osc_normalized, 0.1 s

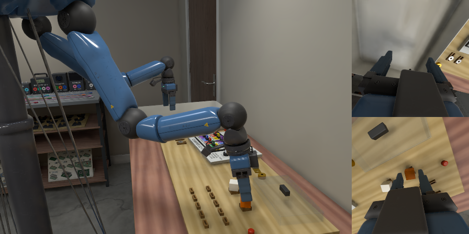R 297 -702 67, 11 -14 -98, -78 -63 0, 42. L 616 20 134, 0 0 -100, -34 -94 0, 94. Base. Camera -293 -1116 497, 62 74 -28, 76 -65 -4

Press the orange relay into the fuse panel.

[0.002, 0.001, -0.034, -0.018, -0.015, 0.007, 0.10, 0.000, 0.000, 0.000, 0.000, 0.000, 0.000, -1.00, 0.000, 0.000, 0.000]
